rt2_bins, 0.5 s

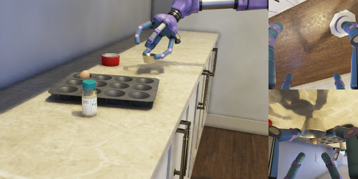R 619 -650 115, 64 36 -67, 6 85 52, 84, tips 0 -56 179, 55 2 178, 0 48 177, -47 0 177. L 444 406 285, 0 0 -100, 0 -100 0, 195, tips 0 110 179, 110 0 179, 0 -110 179, -110 0 179. Camera 817 638 356, -11 -94 -31, -99 10 4

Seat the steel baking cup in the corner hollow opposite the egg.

0 148 216 132 128 127 157 165 128 128 128 128 128 128 128 128 128 128 128 128 128 128 128 128 128 128 0 128 128 128 128 128 128 128 128 128 128 128 128
